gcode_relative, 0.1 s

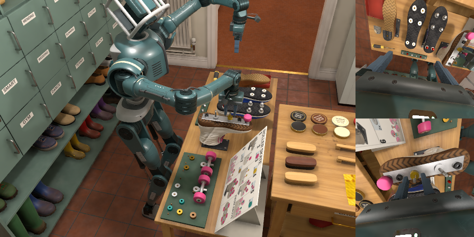R 485 -70 224, 0 0 -100, -100 0 0, 32. L 473 223 435, 0 0 -100, 0 -100 0, 110. Base. Camera 624 -1265 1257, -24 71 -66, 96 27 -7

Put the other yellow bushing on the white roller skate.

T1 G91 G1 X-3.7 Y-11.7 Z9.2 A0.0 B0.0 C-1.3 S31.7
